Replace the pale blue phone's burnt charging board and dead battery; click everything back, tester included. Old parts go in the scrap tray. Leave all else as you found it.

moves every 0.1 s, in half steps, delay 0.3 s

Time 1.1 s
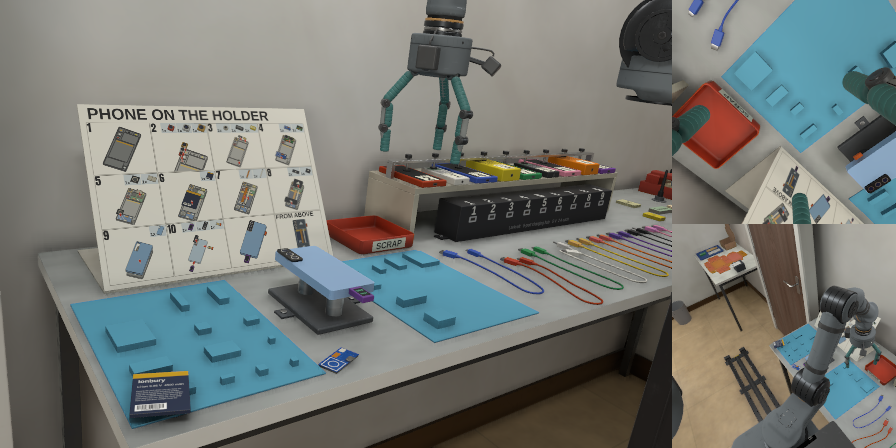C518 R545544500501600500557499418128e578429472

hold
B505500496
B516500484
B531500469
B545501457
B554503450
B555505447
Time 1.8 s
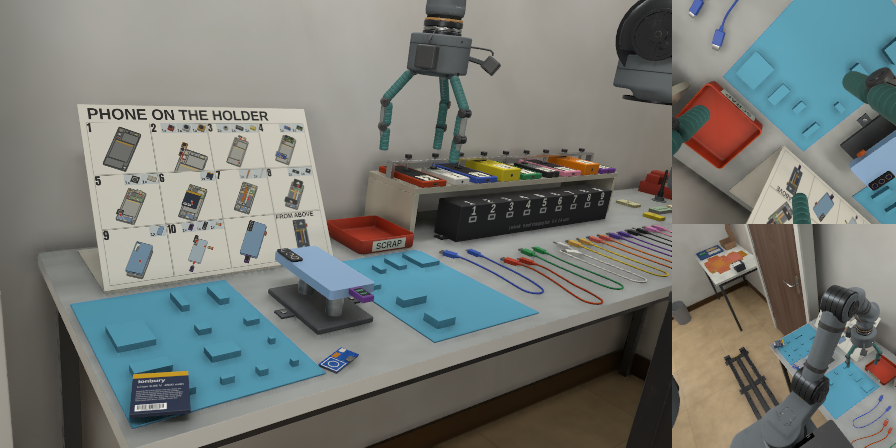C518 R543543502500600499551499414128e575429472

B551506450
B543507457
B531507470
B516504484
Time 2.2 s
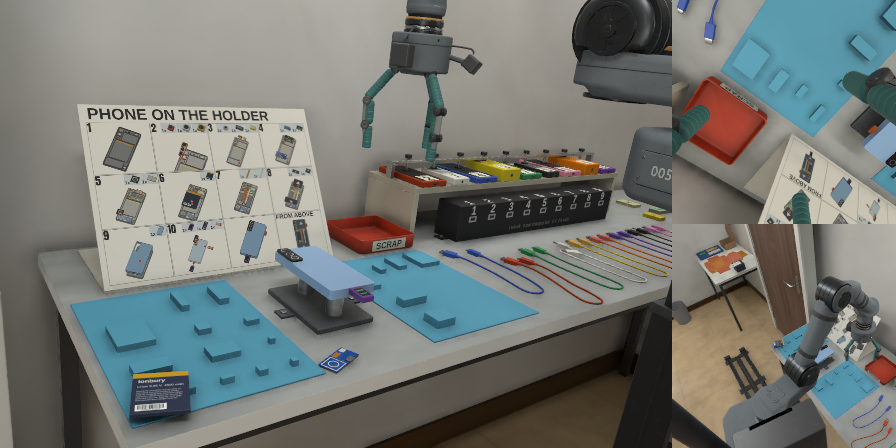C518 R537543502501600499539499408128e563430469

hold
hold
hold
hold
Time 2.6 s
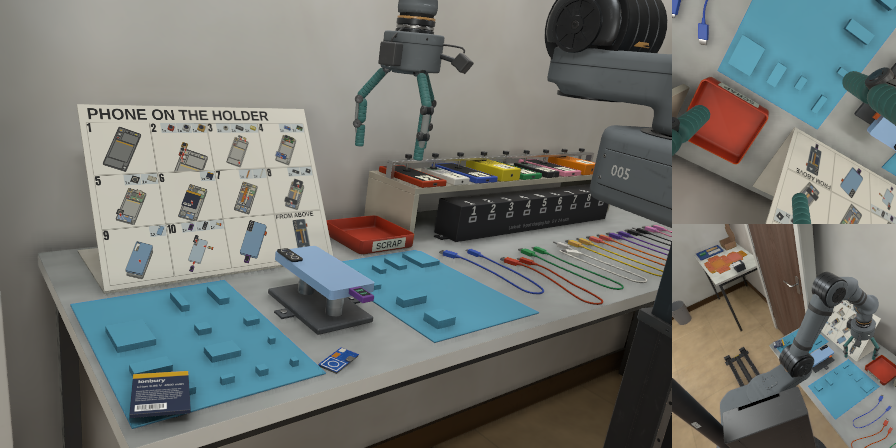C518 R535544503501600500533499406128e559430467

hold
hold
hold
R498500486500498500460
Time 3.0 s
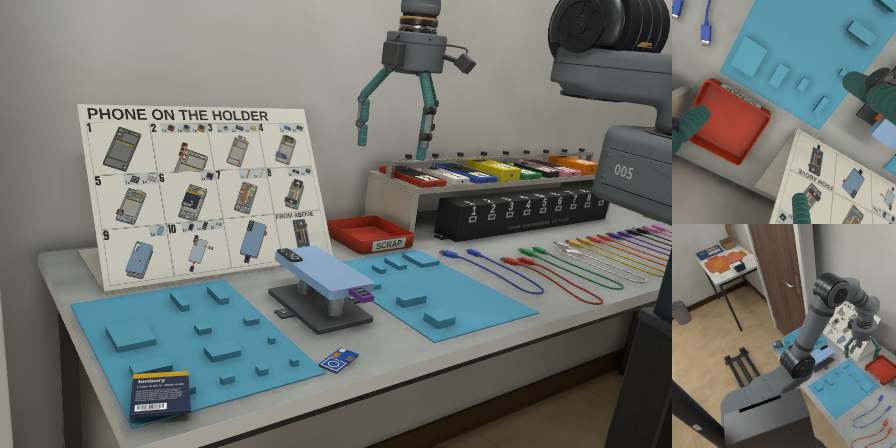C518 R535544503501600499533499406128e560430468

R493498467500496500460
R487496442500494500460
R482494418500492500460
R480494404500490500460
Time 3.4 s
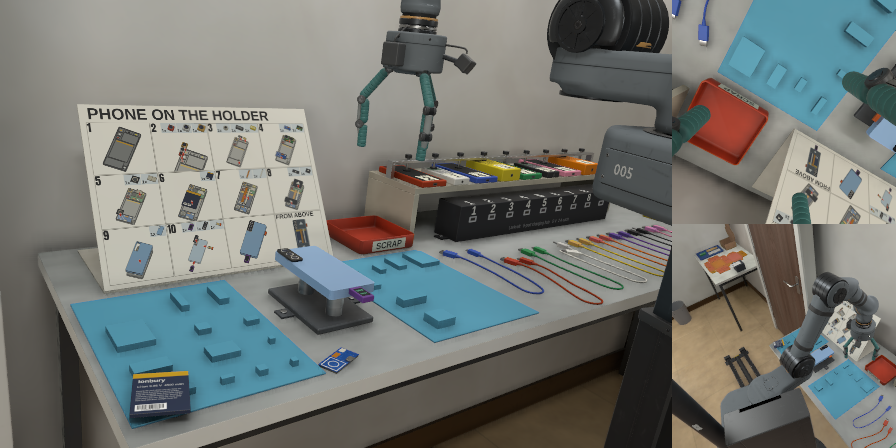C518 R535543500500600499535499406122e559428465

R480494399500488500460
R478494397500490500460
R478494397498490499460
R479494396498488499460
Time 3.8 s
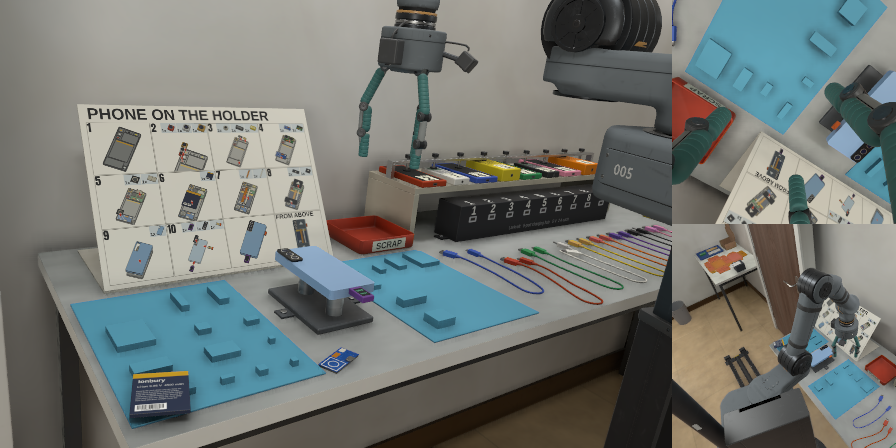C518 R531542480500600500542500409088e558423452

R479494396497488500463
R479492396497490500500
R478492397497490500500
R479494403498488499500
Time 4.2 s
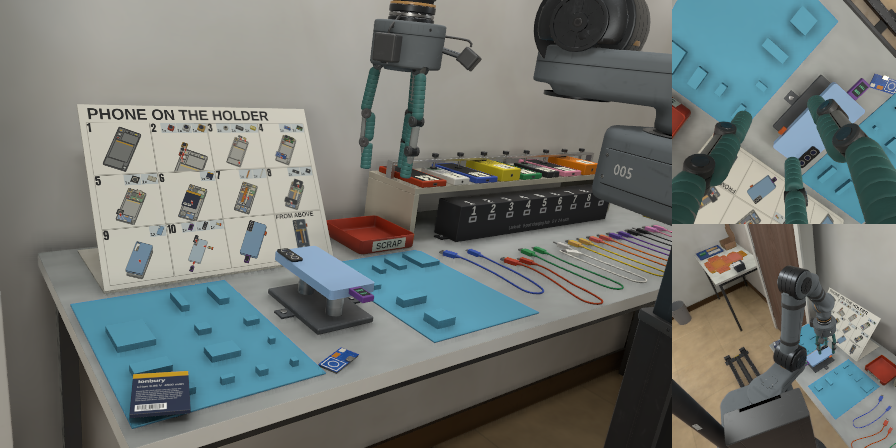C518 R526540454500600500550500413047e557420437

R481496410498490499500
R486496433499494502500
R492498461499496502500e503498490
R498500483e502500504
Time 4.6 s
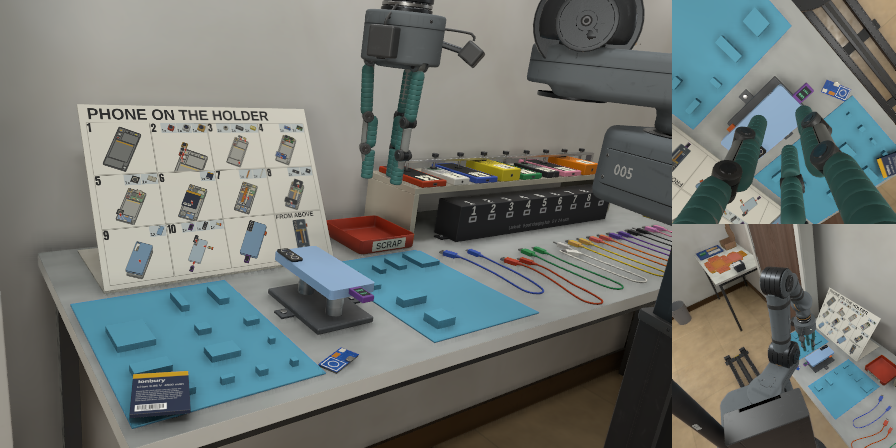C518 R522539433500600501556501417033e556418423

R500500497
hold
hold
hold
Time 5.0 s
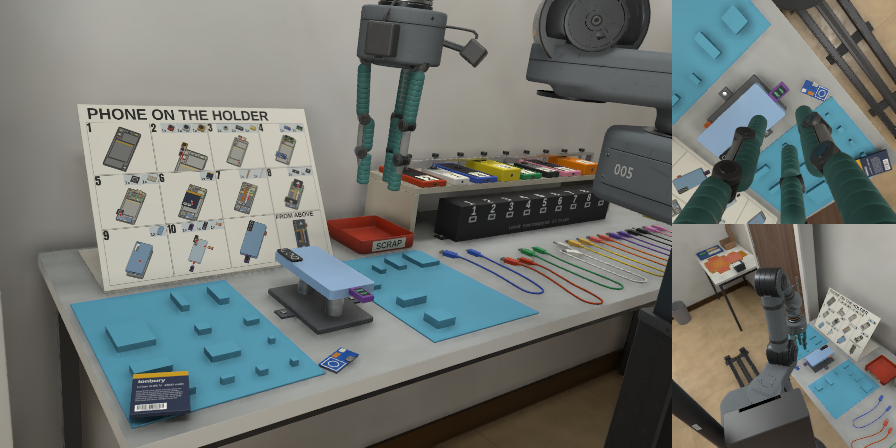C518 R522539430500600501557501418033e557418421

R500508503e499508502
R499522502e499522502
R500536500e499536502
R500546500e493542502
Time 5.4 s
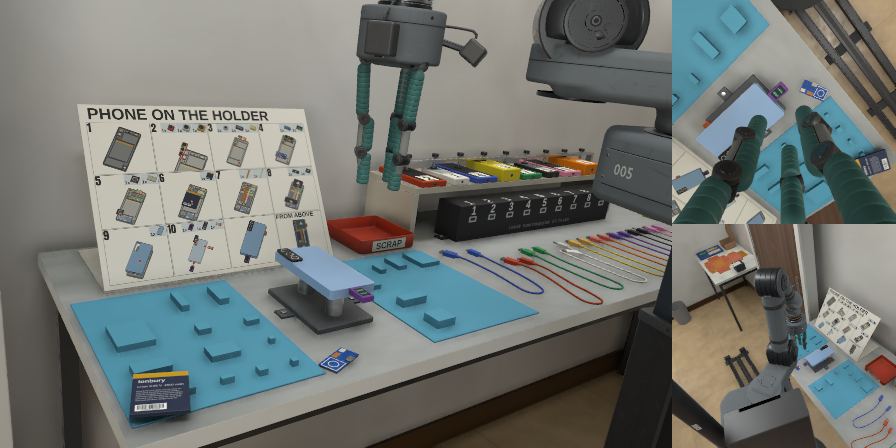C518 R522540430500600500557500418033e556419422

R500548500e490542503
R500544500e496540502
R500538500e500540500
R500536500e501538498
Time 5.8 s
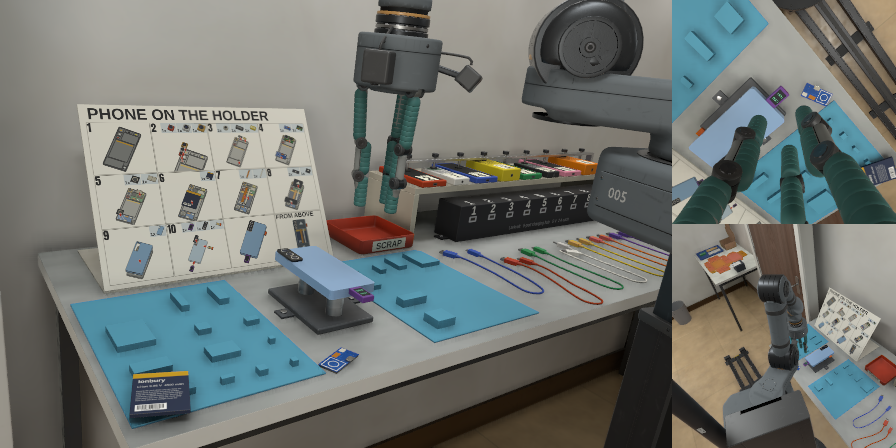C518 R521550430500600500557500418033e555427422

R500536500e501538498
R500540500e500540500
R500540500e500540500
R501540498e502540501
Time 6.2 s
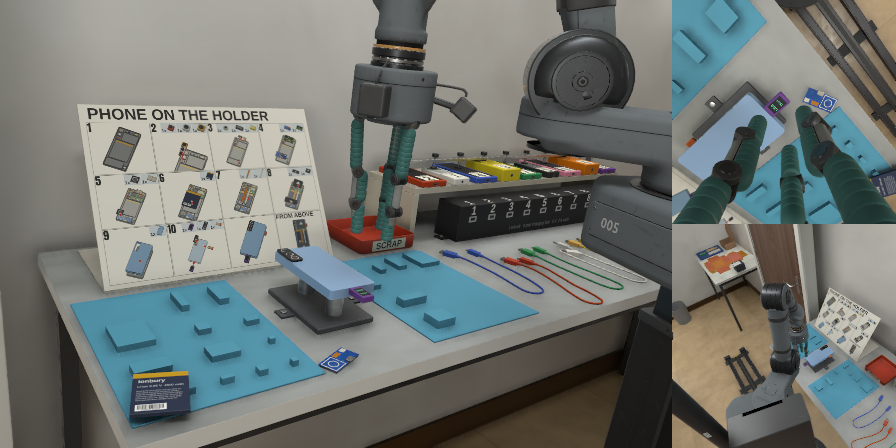C518 R521558430500600500557500418033e555436422

R501534498e506538499
R502522501e515534497
Re511518499
hold
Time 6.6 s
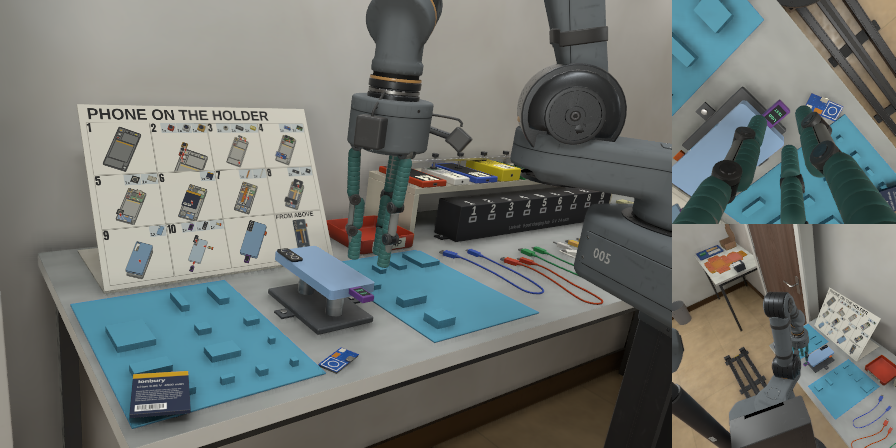C518 R522566430500600500557500418033e555444422

hold
hold
R500502500
R500506500
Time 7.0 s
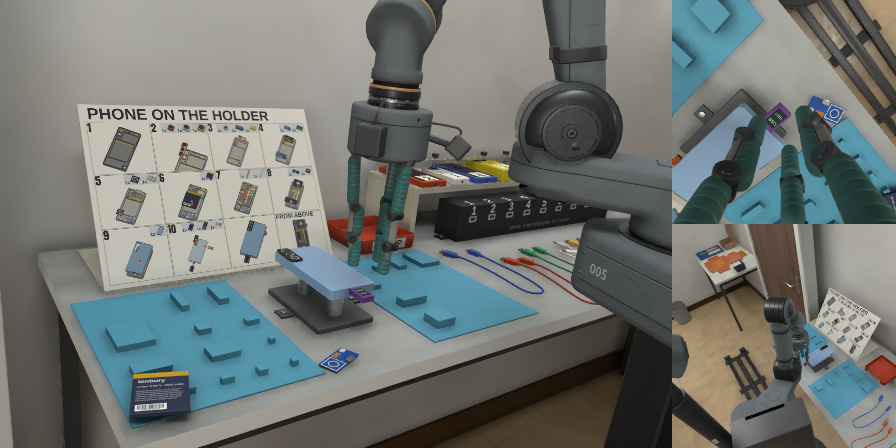C518 R522567430500600500557500418033e557446422

R500520500e486508522
R501536498498500499500e472514534
R500548500498500499500e457520530
R500552500e450524522
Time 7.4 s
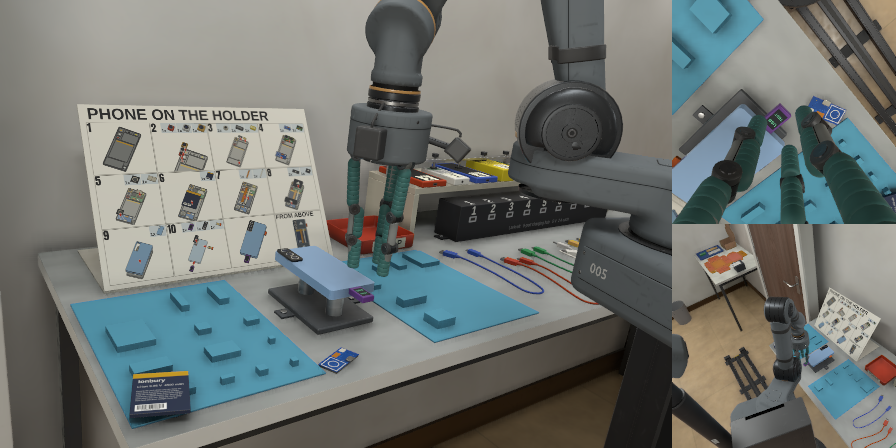C518 R522569430500600500557500418033e555447424

R500540497500500500500e462520513
R501524498e478514509
R502510501e492506504
hold
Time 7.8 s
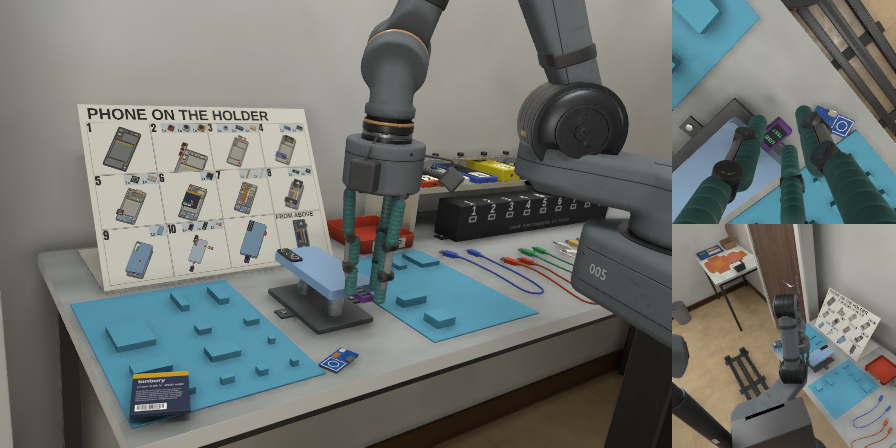C518 R522580430501600500557500418033e545451428

hold
hold
R500500500498500499489
hold
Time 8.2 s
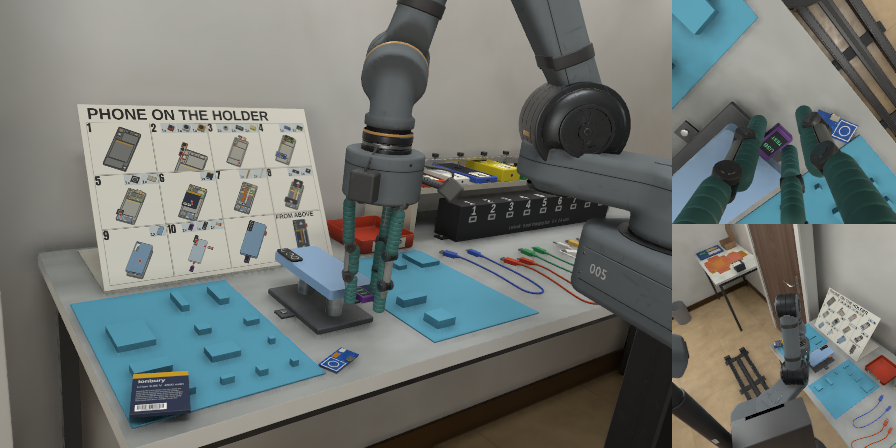C518 R522581430501600500557500418033e544452429

R500500500500500500500
hold
hold
R501500498
